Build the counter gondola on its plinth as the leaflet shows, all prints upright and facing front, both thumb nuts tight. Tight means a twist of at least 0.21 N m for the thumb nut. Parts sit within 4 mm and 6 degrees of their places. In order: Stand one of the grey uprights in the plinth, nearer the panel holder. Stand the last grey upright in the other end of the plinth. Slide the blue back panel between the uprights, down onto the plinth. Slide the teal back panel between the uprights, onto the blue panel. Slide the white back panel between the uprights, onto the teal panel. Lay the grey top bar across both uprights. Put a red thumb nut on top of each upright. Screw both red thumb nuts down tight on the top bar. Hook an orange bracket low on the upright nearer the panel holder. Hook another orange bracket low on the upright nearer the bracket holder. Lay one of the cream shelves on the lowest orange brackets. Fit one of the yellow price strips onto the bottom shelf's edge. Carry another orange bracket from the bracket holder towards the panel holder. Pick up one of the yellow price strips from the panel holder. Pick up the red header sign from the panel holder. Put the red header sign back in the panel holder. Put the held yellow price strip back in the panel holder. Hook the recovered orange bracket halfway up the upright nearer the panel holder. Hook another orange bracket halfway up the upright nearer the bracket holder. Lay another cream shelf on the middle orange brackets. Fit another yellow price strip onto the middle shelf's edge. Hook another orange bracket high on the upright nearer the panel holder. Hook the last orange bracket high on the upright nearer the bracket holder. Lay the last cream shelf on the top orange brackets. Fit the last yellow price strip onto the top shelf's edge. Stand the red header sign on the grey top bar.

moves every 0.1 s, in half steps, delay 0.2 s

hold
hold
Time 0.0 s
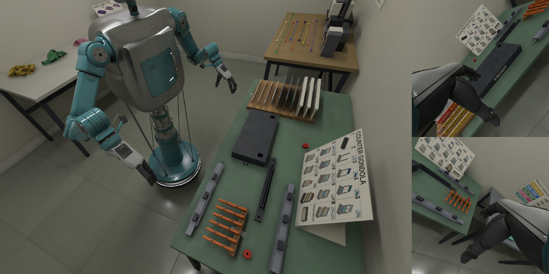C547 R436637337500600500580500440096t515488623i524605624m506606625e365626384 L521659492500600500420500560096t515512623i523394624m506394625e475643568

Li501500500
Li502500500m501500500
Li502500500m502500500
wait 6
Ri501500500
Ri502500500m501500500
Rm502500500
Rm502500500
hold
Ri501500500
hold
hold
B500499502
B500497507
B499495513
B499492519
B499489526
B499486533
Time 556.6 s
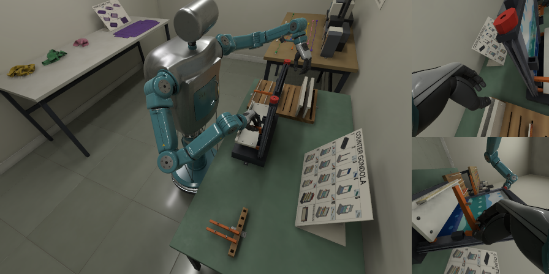C547 R551655403561579502539468586005t515537623i523556626m507556625e455659364 L622636491500600499457501590026t515474624i523432626m506432625e573621562

hold
hold
R501500498503498499500
R501500498504496500500
R501500498506496500500
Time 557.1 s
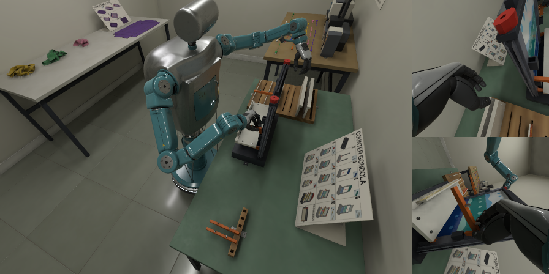C547 R551655403561579503538467586005t515536624i523556626m507556625e455659364 L622636491500600499457501590026t515474624i523432626m506432625e573621562

R503500497509494499500
R503500497509496499500
R503500499504498500500
R505504498
R508506495
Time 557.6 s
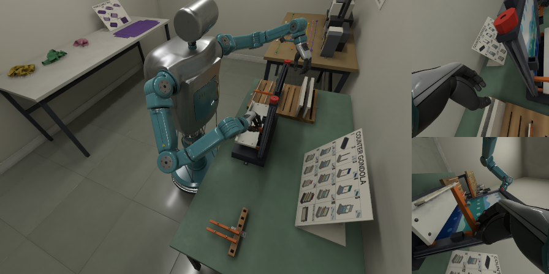C547 R552655403561578510535462585005t515536624i523556626m507556625e455659364 L622636491500600499457501590026t515474624i523432626m506432625e573621562

R506508496
R503508499
R499506497
R498504495
R498502495497500501500
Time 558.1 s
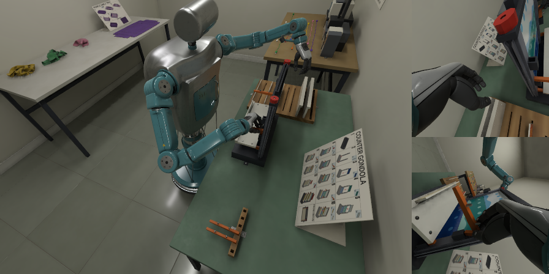C547 R553657402561578510535462586005t515536624i523556626m507556625e455660364 L622636491500600499457501590026t515474624i523432626m506432625e573621562

R499500497494500504500
R504498506485500511500
R508498512476500517500
R511498515473502520500
R511500515471502521500
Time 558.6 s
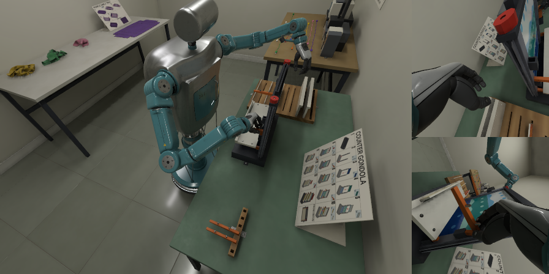C547 R553657402556583502537473589005t515536624i523556626m507556625e460656363 L622636491500600499457501590026t515474624i523432626m506432625e573621562

R508500514475500516500
R505502510482500513500
R502506505493500508500
R501508503500500504500
R502506501504500501500
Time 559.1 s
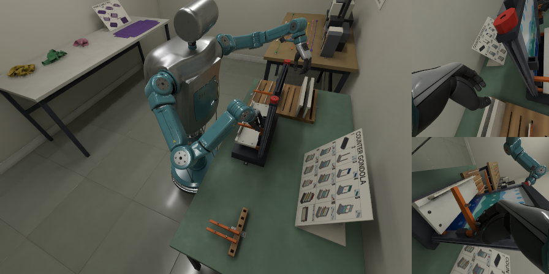C547 R554658405544589485540496592005t515536624i523556626m507556625e471651362 L622636491500600499457501590026t515474624i523432626m506432625e573621562

hold
hold
hold
R500506500
R500512500
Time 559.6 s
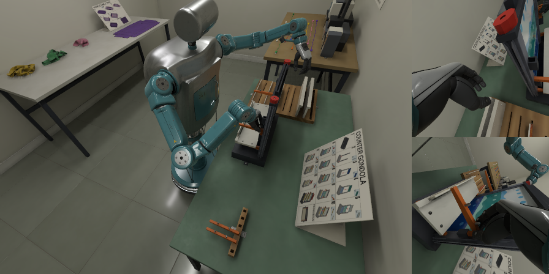C547 R554659405544589486540495591005t515536624i523556626m507556625e471651362 L622636491500600499457501590026t515474624i523432626m506432625e573621562

R500518500502500501500
R501520498
R501518498502500501500
R500512500
R500508500t502515495m499493497
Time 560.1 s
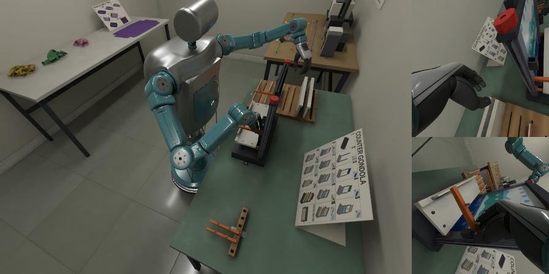C547 R554663405543589487540494591005t515536624i523556626m507556625e469653363 L622636491500600499457501590026t515474624i523432626m506432625e573621562

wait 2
Rt501511496i499494497m499494497 Li500501499m500501500
Rt500504499i500498499m500498499
Rt500499500i500501500m500501500
Rt500499500i500501500
Rt500498500i500502500m500502500
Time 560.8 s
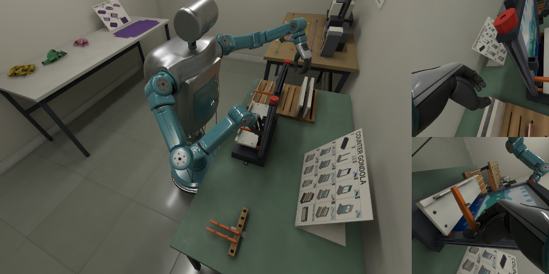C547 R554664405543589487540494591008t515535624i524557626m506558625e469653363 L622636491500600499457501590025t515474624i523433625m506433625e573621562

Rt500498500i500502500m500502500 Lt500499500
Rt500495500i500506500m500505500
hold
Rt501498500
Rt501499500
R500498500m500501500 L502502501
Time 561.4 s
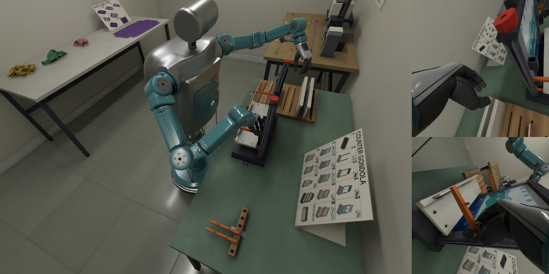C547 R554664405543589487540494591018t514530624i524563626m506563625e469653363 L622636491500600499457501590024t515473624i523433625m506433625e573621562

R496490500 L511508506500496500500
R490482503e504498501 L521516512500492500500
R488472504t500500501 L541530522500484500500
R485466505 L562544534500476500500
R488472504 L576554542500472500500
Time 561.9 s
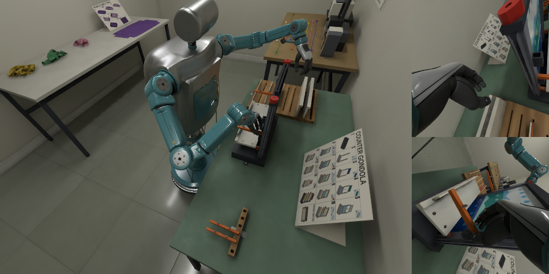C547 R553660405543589487540494591019t515530624i524564626m506564625e469653363 L627640493500600499452501588024t515473624i523433625m506433625e573621563

R492482503 L581556546501470498500
R496492500 L583558547501468498500
R498498499 L585560547503468499500
L584564545502468501500
L578568543501468498500
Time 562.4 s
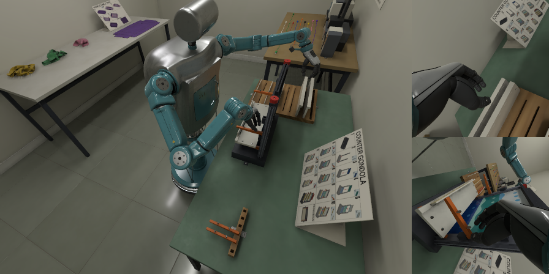C547 R551656406543589487540494591019t515530625i524564626m506564625e470651362 L648655506500600499430500571024t515473624i523433625m506433625e574626560

L569574539501468498500
L558574533501468498500
L545566523501474498500
L534556517501480498500
L522538510501486498500
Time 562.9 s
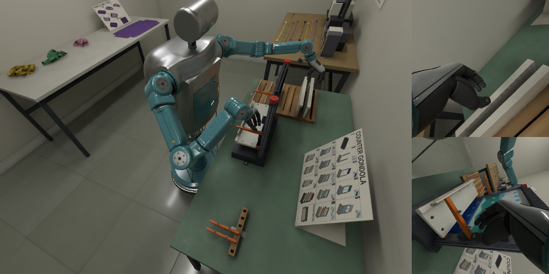C547 R551656406543589487540494591019t515530625i524564626m506564625e470651362 L665673516499600499413500549024t515473624i523433625m506433625e577632551

L513524505501490498500
hold
hold
L500500500
hold
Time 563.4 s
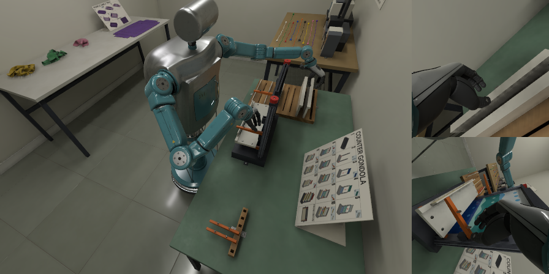C547 R551656406543589487540494591019t515530625i524564626m506564625e470651362 L668679517500600500409500542024t515473624i523433625m506433625e578634548

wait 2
L500512500
L501526498
L501540498
L500546500
L498540499
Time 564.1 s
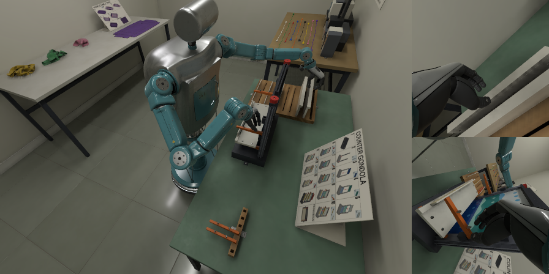C547 R551656406543589487540494591019t515530625i524564626m506564625e470651362 L668684517500600500409500542024t515473624i523433625m506433625e578635547

L500526500
L500512500503500499500
L500502500
L500500500500500500500
hold
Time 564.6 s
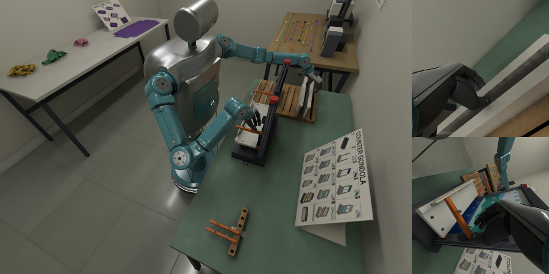C547 R551656406543589487540494591019t515530625i524564626m506564625e470651362 L668690517500600501409500542024t515473624i523433625m506433625e577638546

L500500500
Lt500497500i500501500m500502500
Lt500495500i500503500m500504500
Lt500495500m500505500
Lt500495500i500503500m500505500
Lt499500500i500503501m500499500
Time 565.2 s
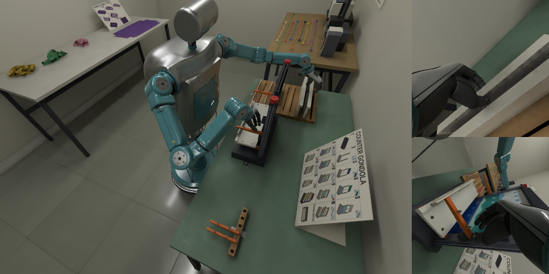C547 R551656406543589487540494591019t515530625i524564626m506564625e470651362 L668690517500600500409500542018t515469625i523436625m506436625e577638546

Li500503501m500499500
Lt500497499i500499500m500502499
Lt501489497i500502498m500506498
Lt502483495i499506497m500508497
Lt502480493i499508497m499510496
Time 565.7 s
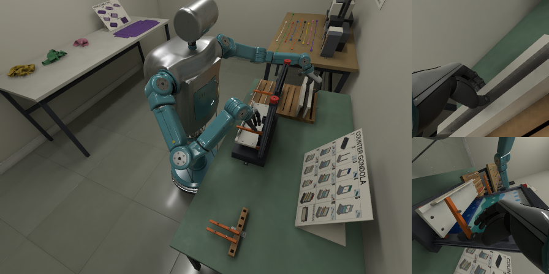C547 R551656406543589487540494591019t515530625i524564626m506564625e470651362 L668690517500600500409500542016t515468625i524437625m506437625e577638546

R498500499502500501500 Li499508498
R492498493502504501500 Lt501482494
R483496483504508500500 L500498500
R466494466510516497500 L500488500
R448492450515524495500 L500472500
R438488438517530494500 L500446500
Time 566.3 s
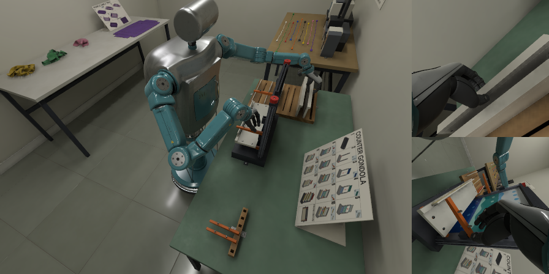C547 R548655403543590488544491589019t515530625i524564626m506564625e464652360 L668690517500600500409500542014t515467624i524437625m506438625e577637546

R433488434519532494500 L501422498
R431488433519532494500 L501406492
R432488431519532494500e382484502 L498400484499500497500
R432488431520532497500e384478512 L488402470
R432488431520532497500e388474519 L479406460
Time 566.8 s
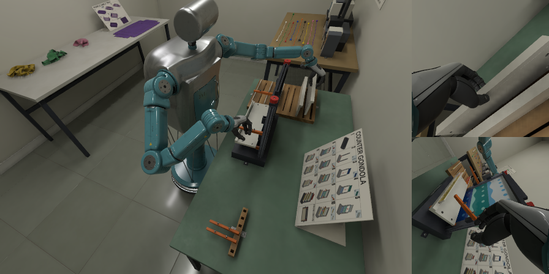C547 R530652384545589491568473568019t515530625i524564626m506564625e433649356 L668670515501600500409501542014t515467624i524437625m506438625e579631549

R429488432519532494500e395480533 L470414456
R431488433519534494500e414502546 L464422459501500503500
R432488431519534494500e436520557 L467434468
R430488431519534496500e454530559 L474448477
R430490431519534496500 L482464485499500502500
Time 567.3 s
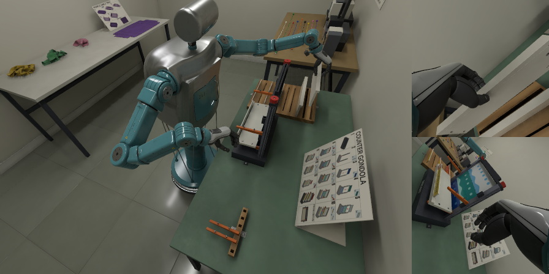C547 R514648368546588494581460542019t515530625i524564626m506564625e408648366 L661649506501600500409501542014t515467624i524437625m506438625e580625549

R432490431519532496500 L491476490
R434490432519532496500 L496490494
R438490438519530496500
R446492450516526498500
R458496458511520498500
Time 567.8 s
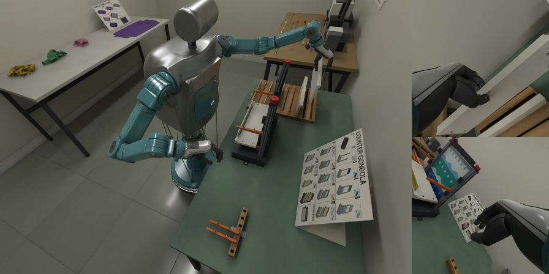C547 R495645348549587496587451506019t515530625i524564626m506564625e401654378 L658643503500600500409500542014t515467624i524437625m506438625e581624549

R472498472507514498500 L500498500
R485498484505508498500
R492498493503504499500
R497500497
hold
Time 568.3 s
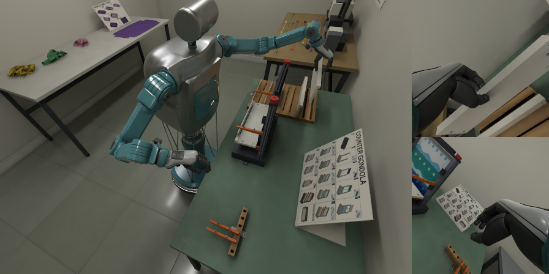C547 R488644341550586496586450493019t515530625i524564626m506564625e400655381 L658643503500600500409500542014t515467624i524437625m506438625e581624549

hold
B499500501
Lt502483494i498509497 B493499503
B482498507
B469497512
B458496516
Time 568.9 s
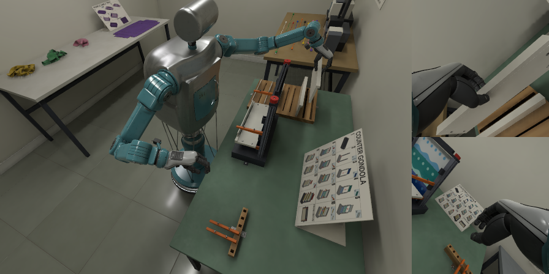C547 R487644343550587497586450494019t515530625i524564626m506564625e398655382 L655643506500600500409500541014t515467624i523438625m506438625e577624551

B449495519
B443494522
B440493524
B440493524
B442493523
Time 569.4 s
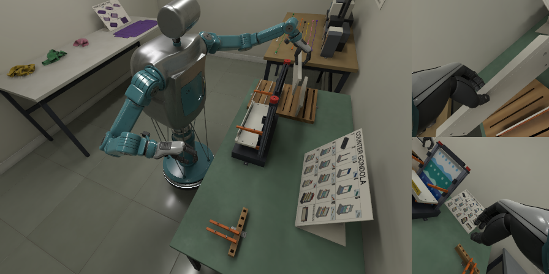C547 R473644357550587500587450500019t515530625i524564626m506564625e380655390 L630643531500600500406500535014t516467624i523437625m506438625e545624573

B447494521
B454495518
B464496514
B476497509
B488499505
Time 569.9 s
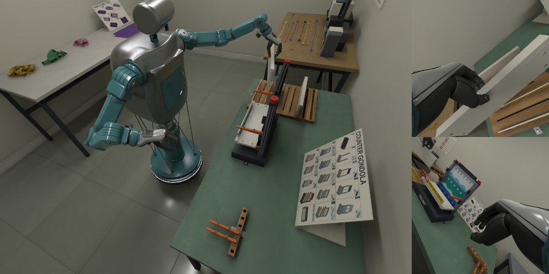C547 R456644372550587504586450507019t515530625i524564626m506564625e362655397 L598643558501600500404501527014t516467624i523437625m506438625e513624592

hold
Lt500483494
hold
hold
hold
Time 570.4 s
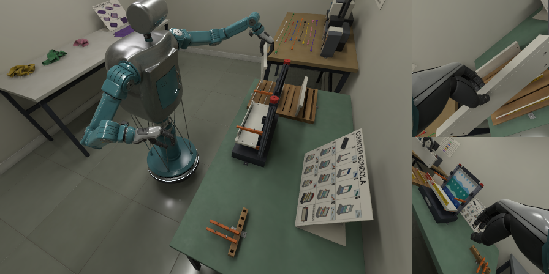C547 R454644374550587505586450508019t515530625i524564626m506564625e360655398 L594643562500600500403500526014t515467624i523438625m506438625e510624594

hold
L499498497
L494492489497500497500
L488488476495500492500
L477478455489500485500
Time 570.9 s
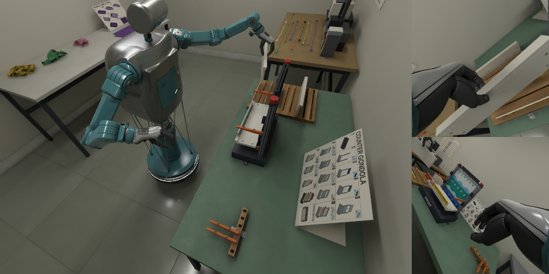C547 R454644374550587505586450508019t515530625i524564626m506564625e360655398 L593642561501600499403501526014t515467624i523438625m506438625e509624594

L465470435484500479500
L455468421483498472500
L446470411482498468500
L439476408483502466500
L437482407485502466500
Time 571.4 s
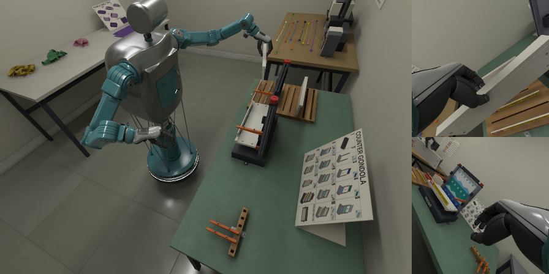C547 R454644374550587505586450508019t515530625i524564626m506564625e360655398 L586636546520597489405522524014t515467624i523438625m506438625e503628600

L437488407488502465500
L435492407488502463500
L432496408490502464500
L434500410490504464500
L434504409490504464500
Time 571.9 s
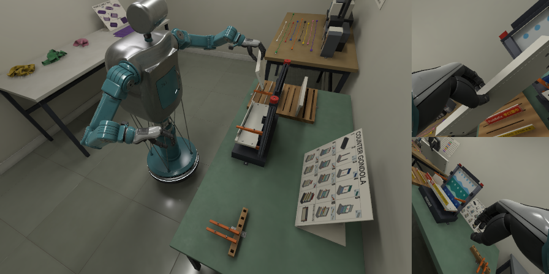C547 R454644374550587505586450508019t515530625i524564626m506564625e360655398 L569632518553582477420557520014t515467624i523438625m506438625e501639596

L434508409493504463500e491572433
L436512409493504463500e484572430
L438516410491504462500e473572430
L441522409491504462500e465568429
L445526408491504462500e459560433
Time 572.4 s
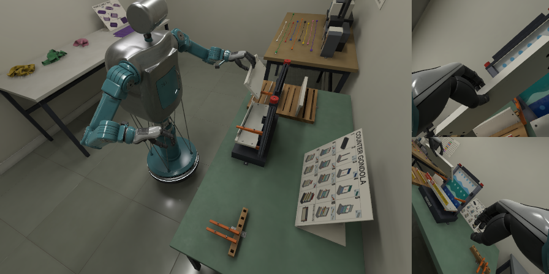C547 R454644374550587505586450508019t515530625i524564626m506564625e360655398 L553634493576558470445581518014t515467624i523438625m506438625e498659578

L448532407490506464500e456552436
L453538409489506466500e460542438
L463540413489506468500e469532441
L474542422489506472500e481520443
L493536433491506479500
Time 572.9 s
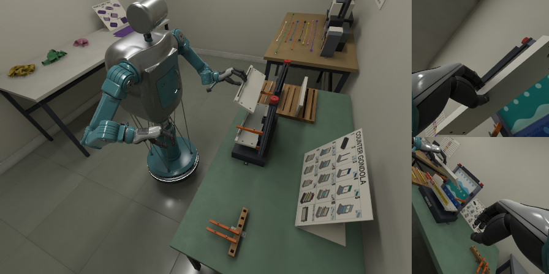C547 R454644374550587505586450508019t515530625i524564626m506564625e360655398 L542641470587532463471595512014t515467624i523438625m506438625e488672560

L514528446493504485500
L532518461495502492500
L541512471
L535506481
L523502490
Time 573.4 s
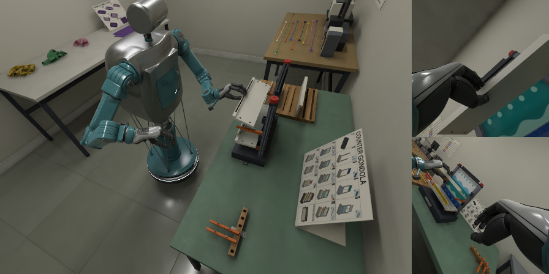C547 R454644374550587505586450508019t515530625i524564626m506564625e360655398 L546649454590516459485599507014t515467624i523438625m506438625e489672548

L511498498
hold
hold
hold
L500500500
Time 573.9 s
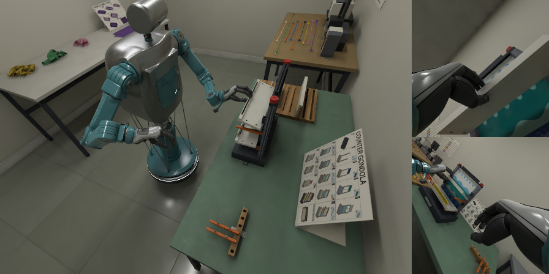C547 R454644374550587505586450508019t515530625i524564626m506564625e360655398 L549649453590517459485599507014t514467624i523438625m506438625e491671547

hold
L498500499499500497500
L498498499
hold
hold
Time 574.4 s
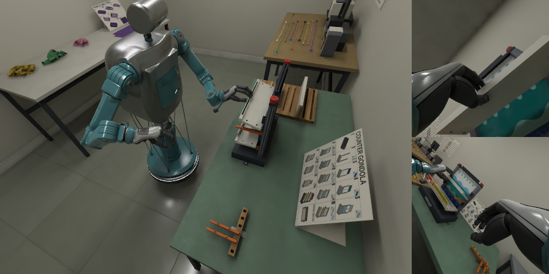C547 R454644374550587505586450508019t515530625i524564626m506564625e360656398 L549650453590516459485599507014t514467624i523438625m506438625e491671547

hold
L502508501501500503500
L503516499502500505500
L503516499
L500512500
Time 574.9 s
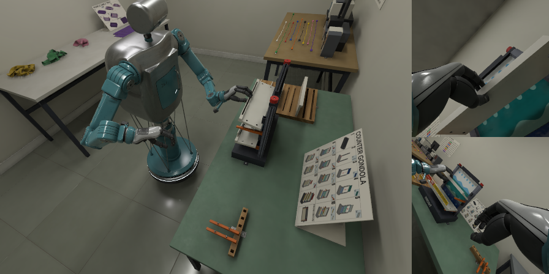C547 R454644374550587505586450508019t515530625i524564626m506564625e360655398 L549651453589518459484598507014t514467624i523438625m506438625e490671547

L497508501
L495504502
L492502503
hold
hold
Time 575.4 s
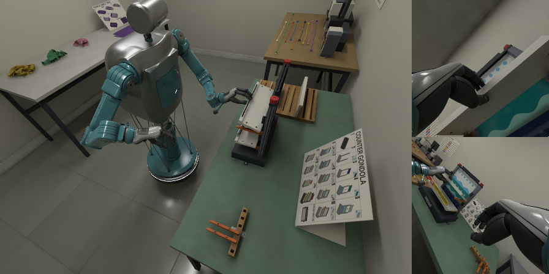C547 R454644374550587505586450508019t515530625i524564626m506564625e360655398 L548653453589519459483598508014t515467624i523438625m506438625e489671547

L503500499
L502510501
L497518501
L496524500
L497526501
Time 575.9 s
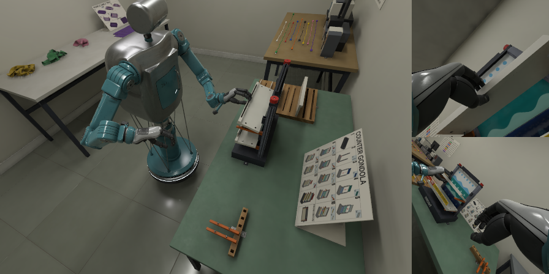C547 R454644374550587505586450508019t515530625i524564626m506564625e360655398 L548655453589518459483598508014t514467624i523438625m506438625e489672547

L497528501500502500500
L497526501
hold
L500506500
hold
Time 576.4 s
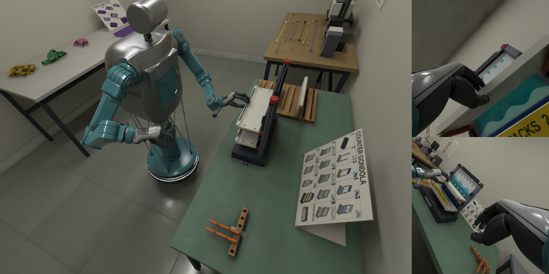C547 R454644374550587505586450508019t515530625i524564626m506564625e360655398 L547661453589517458484598507015t514469625i523439624m506439624e488672548

hold
Lt501490498i500503499m500504499
Lt500501500i500501500m500501500
Li500499500m500499500
Lt500501500i500498500m500498500
Lt500501500i500498500m500498500
Lt500503500i500497500m500498500
Lt500506499i500493500m500494500
Lt501504499i501492500m500493500
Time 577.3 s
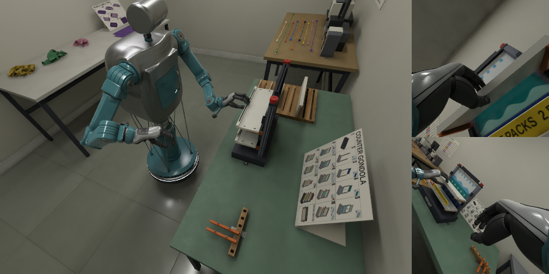C547 R454644374550587505586450508019t515530625i524564626m506564625e360656398 L547661453589518458484598507020t514471625i523436625m506436624e488672548

Li501496501m500495501
Li501500501m500499501
L495500502
L485500507
L470500516
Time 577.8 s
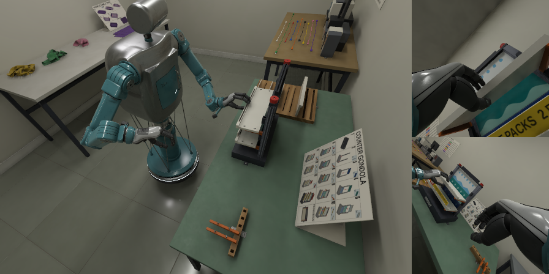C547 R454644374550587505586450508019t515530625i524564626m506564625e360655398 L547661453589518458484598507031t515476624i524430626m506430625e488673548

L457500524501500503500
L458502531504500506500e484508537
L476504536506500511500e489504541
L493506547510498519500e492500550
L502508561513498527500
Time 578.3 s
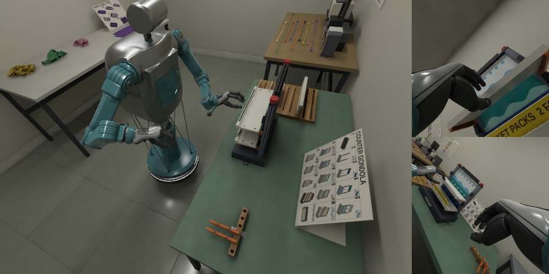C547 R453644374550587505586450508019t515530625i524564626m506564625e360655398 L538662459588522458480598509030t515476624i524430626m506430625e484675556

L512508575514500531500
L524510584516500532500
L534512590516500532500e520462589
L542514591514500531500e528448590
L548516593514500531500e529438588
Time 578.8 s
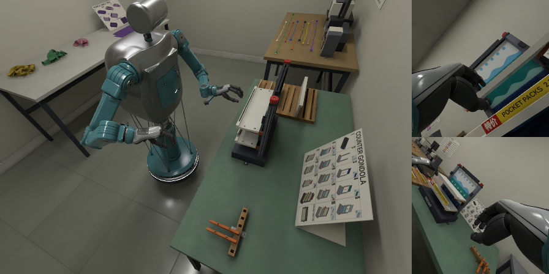C547 R454644374550587505586450508019t515530625i524564626m506564625e360655398 L541665478579549463456587521030t515476624i524430626m506430625e484670577

L551518592515500529500e526428583
L554518589515500527500e524422578
L558518589513498527500e521418568
L561520587513498527500e518416560
L562522586513500527500e514416553
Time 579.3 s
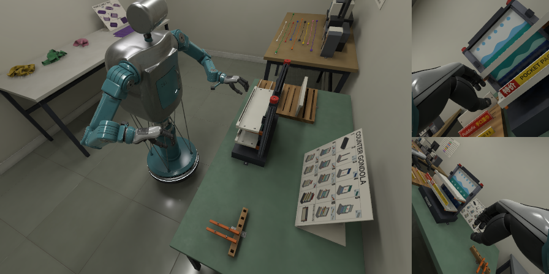C547 R454644374550587505586450508019t515530625i524564626m506564625e360655398 L553671503562572471435569531030t515476624i524430626m506430625e490650598

L560524585513500528500
L560526585513500528500
L562528584513500528500
L563532582515498529500
L561534581515498529500
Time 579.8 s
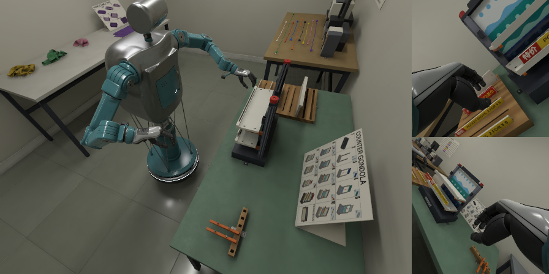C547 R454644374550587505586450508019t515530625i524564626m506564625e360655398 L568678527542589480420546538030t515476624i524430626m506430625e493631608

L560540579516500532500
L556542571516500532500
L546544558515500529500
L534540545512500526500
L524534533511500521500
